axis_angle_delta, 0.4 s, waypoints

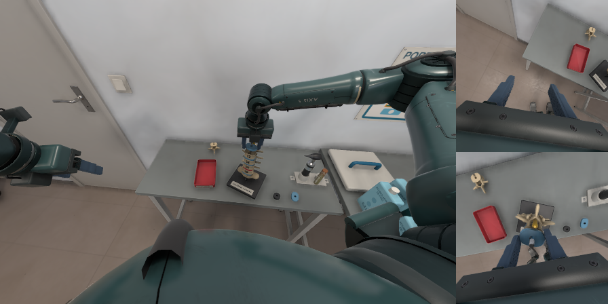R 479 -227 251, 18 -7 -98, -37 -93 0, 45. L 430 262 340, 43 -7 -90, -17 -99 0, 66. Base. Camera 107 -23 646, 67 -20 -72, -29 -96 0

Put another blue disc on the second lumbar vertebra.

right position: 0.0 0.0 -1.8; rotation: 0.50 -0.77 -0.40 0.1; gripper: 4.0
left position: 0.0 0.0 0.0
